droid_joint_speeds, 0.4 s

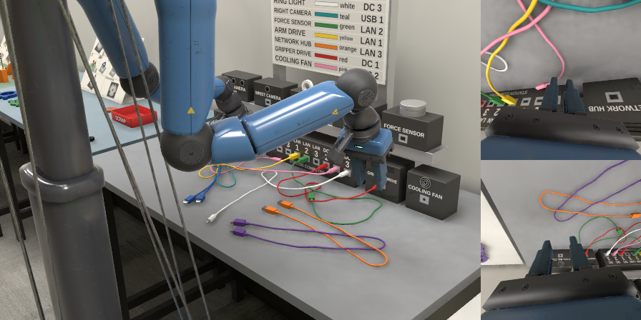R joints 28 -13 121 13 -93 -39, 392 -327 176, 34 7 -94, -22 97 -1, 34. L joints 11 14 65 18 -59 -44, 587 259 39, 39 -19 -90, 44 90 0, 16. Torso joints 837. Base. Camera -463 -964 654, 58 72 -38, 76 -64 -5

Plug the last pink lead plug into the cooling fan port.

[0.00, 0.00, 0.00, 0.00, 0.00, 0.00, 0.64, -0.01, 0.08, -0.28, 0.04, 0.19, -0.08, 0.83, 0.000, 0.000, 0.000, 0.000]
